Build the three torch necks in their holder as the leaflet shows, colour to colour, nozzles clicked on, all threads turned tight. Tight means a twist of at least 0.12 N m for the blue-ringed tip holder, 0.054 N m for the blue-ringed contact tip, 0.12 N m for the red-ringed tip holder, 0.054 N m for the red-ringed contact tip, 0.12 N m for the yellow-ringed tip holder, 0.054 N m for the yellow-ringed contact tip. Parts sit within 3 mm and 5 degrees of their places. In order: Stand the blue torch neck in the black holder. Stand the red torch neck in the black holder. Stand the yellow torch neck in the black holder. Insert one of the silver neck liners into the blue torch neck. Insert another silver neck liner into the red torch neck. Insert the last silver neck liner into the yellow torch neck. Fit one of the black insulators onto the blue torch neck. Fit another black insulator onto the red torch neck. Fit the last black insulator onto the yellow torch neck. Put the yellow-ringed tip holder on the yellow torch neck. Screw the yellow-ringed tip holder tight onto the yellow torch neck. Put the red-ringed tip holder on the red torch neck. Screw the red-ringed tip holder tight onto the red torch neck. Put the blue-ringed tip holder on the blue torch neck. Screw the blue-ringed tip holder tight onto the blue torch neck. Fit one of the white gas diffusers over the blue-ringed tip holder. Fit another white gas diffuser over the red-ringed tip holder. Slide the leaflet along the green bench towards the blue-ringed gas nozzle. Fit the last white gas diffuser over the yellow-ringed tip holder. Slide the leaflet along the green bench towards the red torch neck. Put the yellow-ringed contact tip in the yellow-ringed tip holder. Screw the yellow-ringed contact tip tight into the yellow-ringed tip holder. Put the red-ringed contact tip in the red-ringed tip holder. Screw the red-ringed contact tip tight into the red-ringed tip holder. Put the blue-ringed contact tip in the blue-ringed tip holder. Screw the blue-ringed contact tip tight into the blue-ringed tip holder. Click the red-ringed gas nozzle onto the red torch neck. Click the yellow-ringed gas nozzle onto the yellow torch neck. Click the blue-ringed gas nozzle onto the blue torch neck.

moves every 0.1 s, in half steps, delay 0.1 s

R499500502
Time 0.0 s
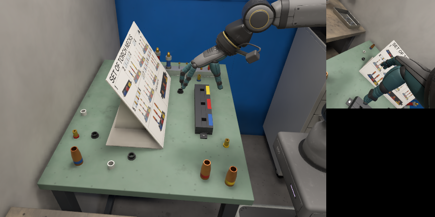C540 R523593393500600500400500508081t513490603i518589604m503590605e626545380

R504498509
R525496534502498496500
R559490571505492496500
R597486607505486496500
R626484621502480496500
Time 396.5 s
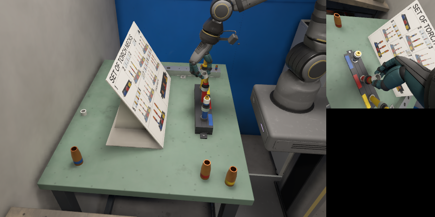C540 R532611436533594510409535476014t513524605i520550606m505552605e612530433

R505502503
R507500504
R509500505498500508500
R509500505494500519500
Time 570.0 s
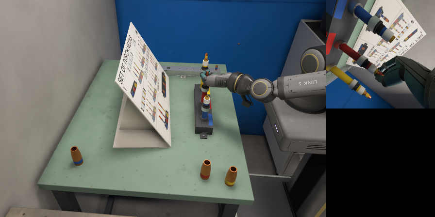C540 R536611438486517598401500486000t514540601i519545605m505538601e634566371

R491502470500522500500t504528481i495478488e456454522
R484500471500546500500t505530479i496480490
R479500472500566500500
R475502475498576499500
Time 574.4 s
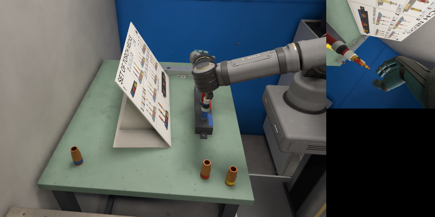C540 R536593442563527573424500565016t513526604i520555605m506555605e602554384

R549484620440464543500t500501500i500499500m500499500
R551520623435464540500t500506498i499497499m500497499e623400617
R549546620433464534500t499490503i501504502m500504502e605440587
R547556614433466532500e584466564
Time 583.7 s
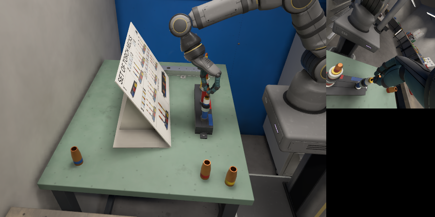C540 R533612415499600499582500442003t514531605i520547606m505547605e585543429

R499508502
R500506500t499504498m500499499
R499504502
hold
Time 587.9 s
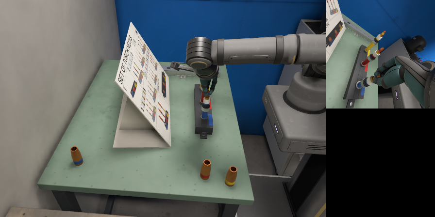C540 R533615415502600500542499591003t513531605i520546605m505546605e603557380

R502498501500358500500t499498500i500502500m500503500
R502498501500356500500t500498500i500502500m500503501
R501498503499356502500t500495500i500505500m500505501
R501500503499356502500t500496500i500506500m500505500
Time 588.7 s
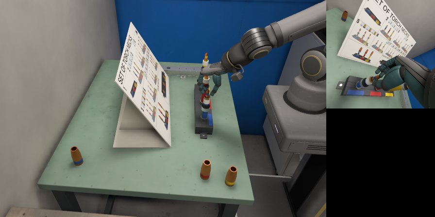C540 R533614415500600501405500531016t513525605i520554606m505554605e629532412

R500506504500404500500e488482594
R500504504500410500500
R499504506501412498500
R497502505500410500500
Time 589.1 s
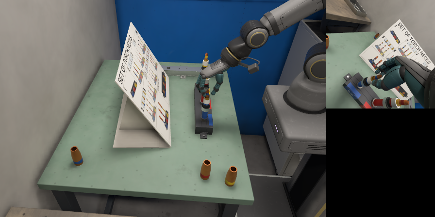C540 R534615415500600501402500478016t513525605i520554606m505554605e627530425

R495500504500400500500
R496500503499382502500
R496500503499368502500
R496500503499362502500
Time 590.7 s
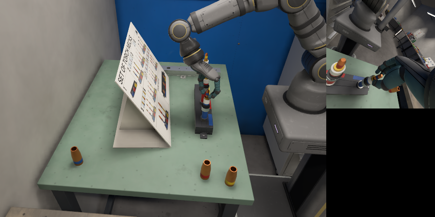C540 R532616415500600500582500443016t513525605i520554606m505554605e583545433

Rt500506500i500494500m500495500
hold
Rt500506500i500494500m500495500
Rt500505500i499494500m500495500
Rt500505500i499494500m500495500
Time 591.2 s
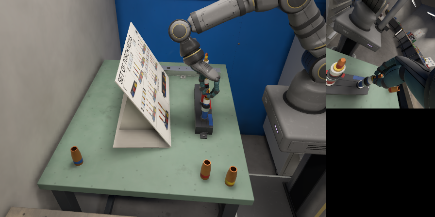C540 R532616415500600500582500442004t513531605i521547606m505548605e583545433

Rt500503499i499497499m500499500
Rt500507497i499497498m500499498
Rt501511495i499495497m500497497
Rt501511496i499498498m500497498
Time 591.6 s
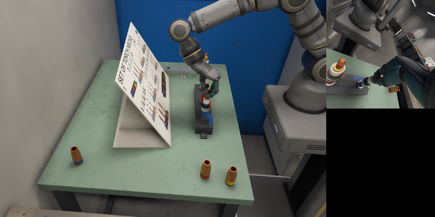C540 R532616415500600500582500442002t512531605i520544606m505547605e583545433

R502498501500502500500t501509497i500499498
R502498501500532500500m500498499
R502500501500574500500
R501498503500614500500i499497499m500497499
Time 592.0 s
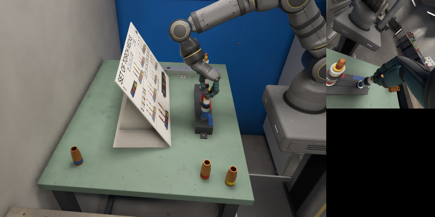C540 R533616415500600501572500431002t512532604i520545605m505548605e585543433

R501498503497632501500m500496499
R501498503497640501500t502509497i499496498m500495498
R501498503497640501500t502510497i499495498
R502498501500640500500m500494497
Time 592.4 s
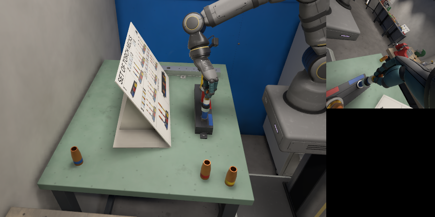C540 R533616415500600500514500401001t513533604i520545605m505548605e599535434

R502498501500640500500
R502498501500640500500
R504498502499640502500
R502498501499626502500
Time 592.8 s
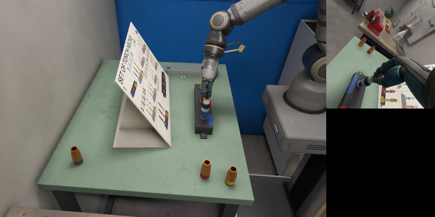C540 R533616415501600500431501428001t513533604i521545605m506548605e616530430

R502498501499608502500
R500498500499592502500
R498498499501586503500
R497498496501582503500
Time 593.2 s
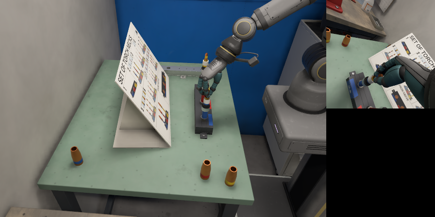C540 R534616415501600500403501478001t513533604i521545605m506548605e626530427

R497498496499582502500
R496498498499584502500e510510423
R497496501500596500500
R497498501500610500500e493532383
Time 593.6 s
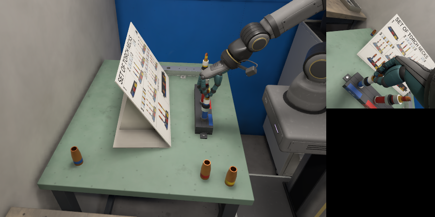C540 R533616415500600500402500519001t513533604i521545605m506548605e628531415

R497500501500624500500
R498502499500634500500
R498504499500638500500
R498504499500640500500
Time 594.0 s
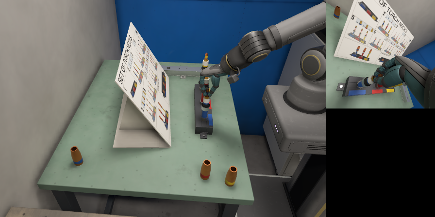C540 R533615415500600500437500578001t513533604i521545605m506548605e623540394

R498504499500640500500
R499502502498640499500
R499500502498638499500
R498500504497638501500e385564494
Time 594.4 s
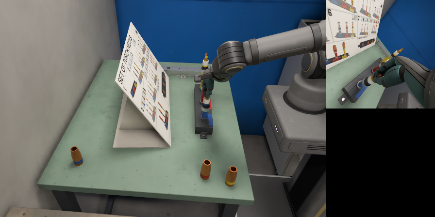C540 R533616415500600500522500598001t513533604i521545605m506548605e607554382

R499500502500606500500
R499500502498564499500
hold
R499498502
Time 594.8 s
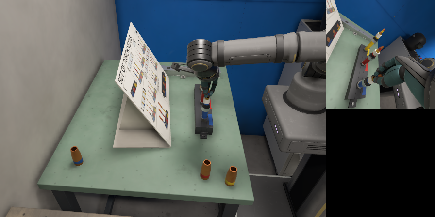C540 R533616415501600500564499577001t513533604i521545605m506548605e595560383

hold
hold
R499498502499454502500t502508497i499497499m499495498
R499498502499410502500t501503499i500499499m500498499
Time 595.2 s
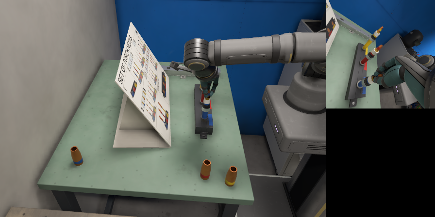C540 R533616415501600500565499576001t513533604i521545605m506548605e595560383

R502498501499374502500t500499500i500501500m500501500e608438502
R502496501500362500500t499498500i500501500m501502500
R501496503500358500500t499498500i500501500m500503500
R501496503500356500500t499498500i500502500m500503500
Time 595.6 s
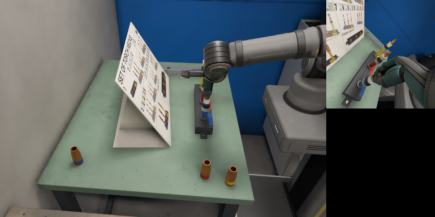C540 R533616415500600500505500600005t514531605i521547606m506549605e613549384

R501498503500356500500t499495500i500507500m500506501
R501498503500356500500i499506500
R502500501500360500500m500502500
R502504501500364500500
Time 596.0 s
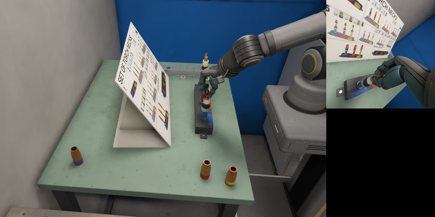C540 R533615415500600500423500564015t513526605i521553605m506554605e626536402

R502506501500380500500
R501508503500396500500
R500506504500410500500
R499504506500414500500
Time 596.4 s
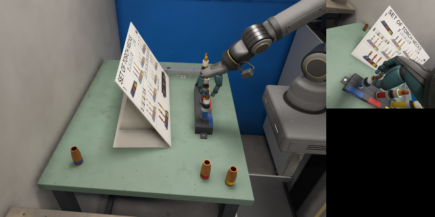C540 R533615415500600500400500506015t513525605i520553605m506554605e628530421

R499502506500416500500
R497500505502416501500
R498498504502412501500
R496498503499396502500
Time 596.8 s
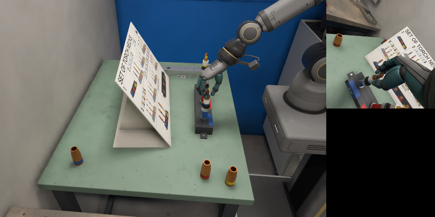C540 R534616415501600500406501465015t513525605i520553605m506554605e624530429

R496498503499378502500
R495498502499364502500
R496498503499360502500
R496500503498360499500
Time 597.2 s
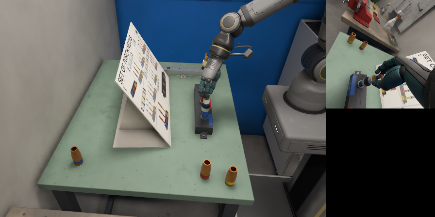C540 R533616415500600501458500409015t513525605i520553605m506554605e610532431

R498500504498360499500e390540518
R498500504501360498500
R498500504501360498500
R499500502501360498500
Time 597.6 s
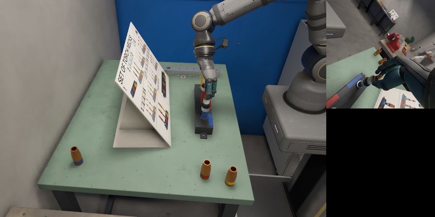C540 R533615415499600500527500404015t513525605i520553605m506554605e592539433

R498500499501374498500
R499500502500414500500
R499498502
hold
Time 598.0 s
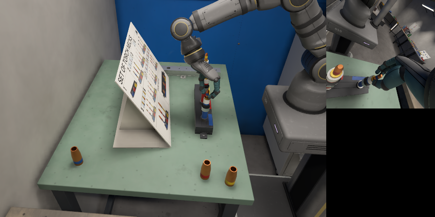C540 R532616415500600500580500440015t513525605i520553605m506554605e584544432

hold
R500500500
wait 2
Rt500505500i500496500m500497500
Rt500506500i500495500m500496500
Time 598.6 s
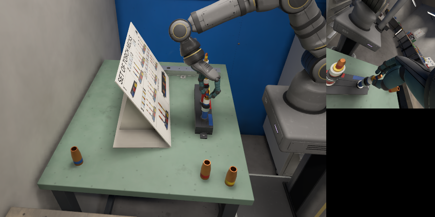C540 R533615415500600500582500442014t513526605i520553606m506553605e584544432

Ri500494500m500496500
Rt500505500i500494500m500495500
Rt500505500i500494500m500495500
Rt500500499i499494499m500495500
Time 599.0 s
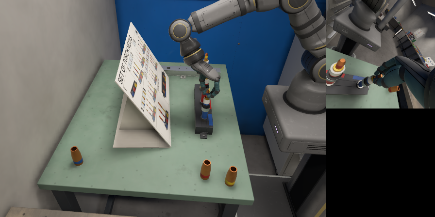C540 R533615415500600500582500442004t513531605i521547606m506549605e584544432

Rt500505498i499498499m499499499
Rt500510496i499497498m499498498
Rt501514495i499497498m499497498
Rt501510497m500497498
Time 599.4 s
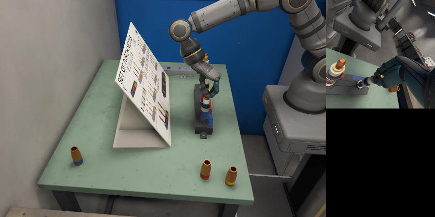C540 R533616415500600500582500442002t513533604i520545605m505548605e584544432

R499498502500512500500t501507498i499497499
R501500503500552500500
R501500503500594500500
R503498504500626500500
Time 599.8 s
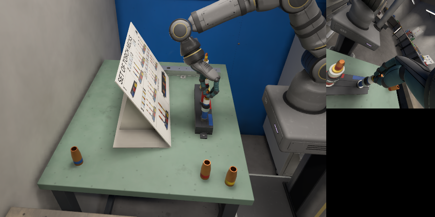C540 R533616415500600500567501425002t513533604i520545605m505548605e587542433

R502498501498636499500t501508497
R502498501498640499500t502509497i499496498m500495498
R502498501497640501500t502510497
R501498503499640502500
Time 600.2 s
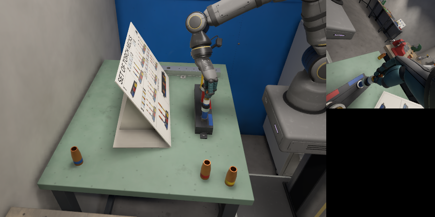C540 R533616415500600500494500400001t512533604i520545605m506549605e601535433

R502498501499640502500
R502500501500640500500
R502500501500634500500
R502500501500618500500
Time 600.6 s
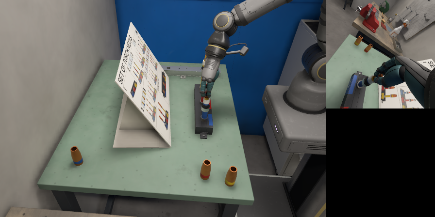C540 R533616415501600500424501435001t512533604i521545605m506549605e618530430

R500498500499600502500
R498498499499588502500
R496498498499582502500e528502456
R497498496499582502500m499494497
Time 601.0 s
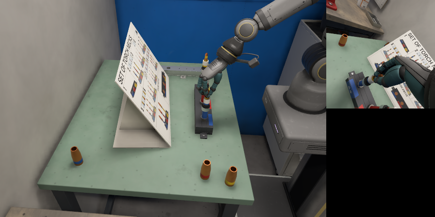C540 R534616415501600500401501483001t512533604i521545605m506549605e626530426

R496498498499584502500
R498498499500594500500
R497498501500610500500
R497498501502624501500e485546364
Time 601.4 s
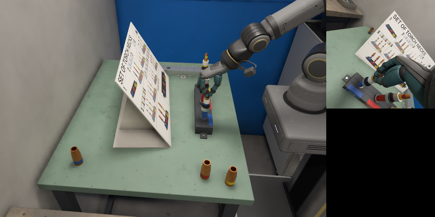C540 R533615415500600499404501527001t512533604i521545605m505549605e628532412

R497500501502634501500
R498504499500638500500
R498506499500640500500
R498504499500640500500
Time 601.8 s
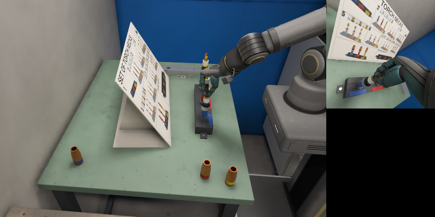C540 R533615415500600500448500586001t513533604i521545605m505549605e621543390

R499502502500640500500
R499502502498640499500
R499500502498640499500e382566491
R499500502498618499500
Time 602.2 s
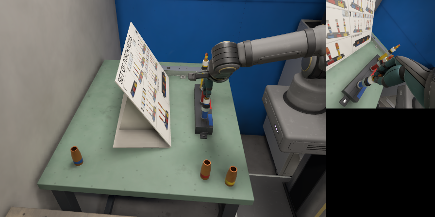C540 R533616415500600500526500597001t513533604i521545605m505548605e603557381

R499500502498576499500
hold
hold
R501498503499502502500
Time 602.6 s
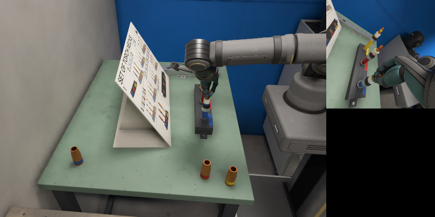C540 R533616415501600500564499576001t513533604i521545605m505548604e595561382

hold
hold
R499498502499454502500t502508497m500495498
R499498502500410500500t501503499i499499499m500498499
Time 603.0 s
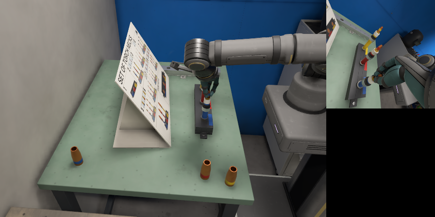C540 R533616415500600500565500576001t513533604i521545605m505548604e596560382

R502498501500372500500t500499500i500501500m500501500
R501496503500360500500t499499500i500501500m500502500e617426520
R501496503500358500500t499498500i500501500m500503500
R501496503500356500500t499498500i500502500m500503500
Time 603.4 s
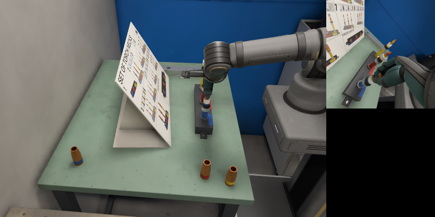C540 R533616415500600500494500600005t513531605i521547605m505550604e613550383

R501498503500356500500t499494500i500506500m500505500
R502498501500356500500t500495500
R502500501500360500500t500496500m500502501
R502504501500364500500i499502500m500499501
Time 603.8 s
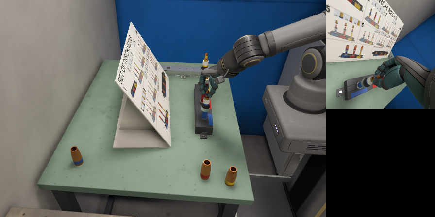C540 R533615415500600500423500564015t512526605i521553605m505555605e627536401

R504508502500380500500e513458628
R503508504500394500500m500499500e500474605
R500506504502408501500
R497502505502412501500
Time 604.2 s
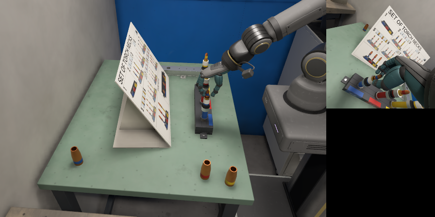C540 R533615415500600499400500505015t513525605i520553605m505553605e628530420

R499502506503416499500
R497502505501416498500
R498500504500410500500
R496498503499394502500
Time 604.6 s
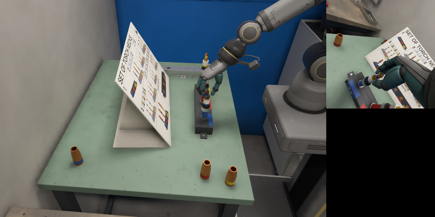C540 R534616415501600500407501464015t513525605i520553605m505553605e623530428

R495496502499376502500
R495496502499364502500
R496498503499360502500
R498500504498360499500
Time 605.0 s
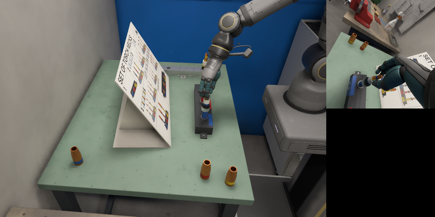C540 R533615415500600501451501413015t513525605i520553605m505553605e609532431

R498500504500360500500
R498502504501360498500
R498500504501360498500
R499500502501360498500
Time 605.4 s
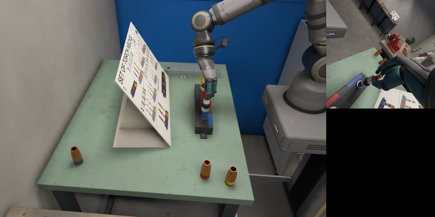C540 R533615415499600500529500404015t513525605i520553605m505553605e592539434

R497500501501378498500
R498500499500418500500
hold
R501498503500488500500
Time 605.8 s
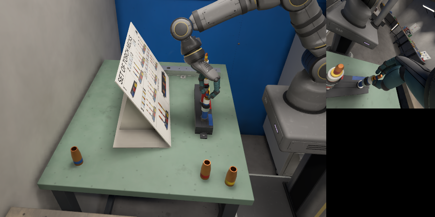C540 R532616415500600500581500442015t513525605i520553605m505553605e584544432

hold
hold
Rt500502500m500498500
R500500500t500505500i500496500m500495500
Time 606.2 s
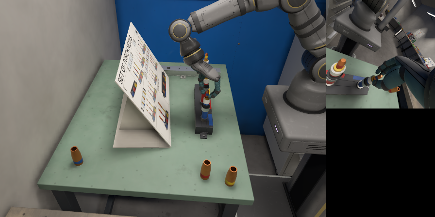C540 R533615415500600500582500443015t513526605i520553605m505553605e583544432

Rt500505500
Rt500505500i500496500m500495500
Rt500505500i500496500m500495500
Rt500503500i500496500m500495500
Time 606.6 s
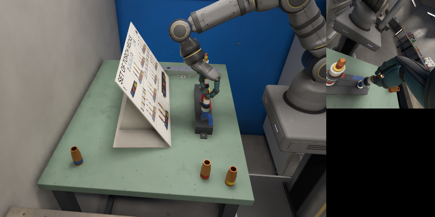C540 R533616415500600500582500442005t513531605i520549605m505548606e583544432

Rt500500499i500496500m500500499
Ri500495500
Rt500507498i500499499m500497498
Rt501511497i499498498m500494498
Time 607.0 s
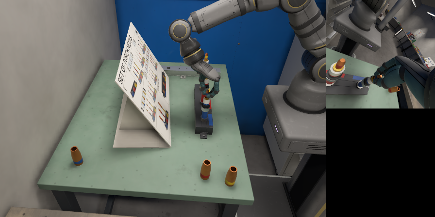C540 R533616415500600500582500442003t513531604i520546605m505547605e583544432

R499498502500502500500i499499499
R501498503500536500500
R501500503500580500500i499497499
R503500504500616500500
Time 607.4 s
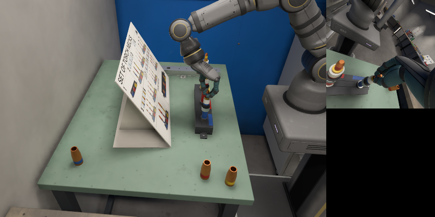C540 R533616415500600500571500430002t513532604i520547605m506547606e586543433

R501500503500634500500i499496499m499494498
R501498503498640499500t501510497i499496499
R502498501497642501500t501511496i499495498m499493497
R502500501499640502500t501512496
